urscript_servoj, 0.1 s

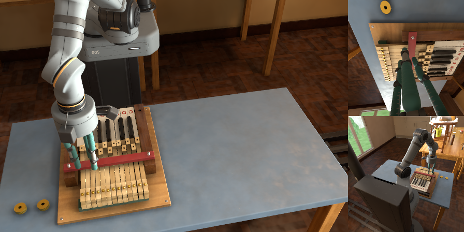R joints -25 47 36 102 -13 49 13, 553 -71 99, -1 0 -100, -73 -68 0, 37. Torso joints 717. Base. Camera 1217 46 840, -73 13 -67, 18 98 0
servoj([-0.4433, 0.8168, 0.6309, 1.7829, -0.2268, 0.8558, 0.2250])
rq_move(182)
set_torso([0.717])
set_base([0.000, 0.000, 0.0000])

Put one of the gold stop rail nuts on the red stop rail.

servoj([-0.3196, 0.7192, 0.6566, 1.7305, -0.2311, 0.8844, -0.2063])
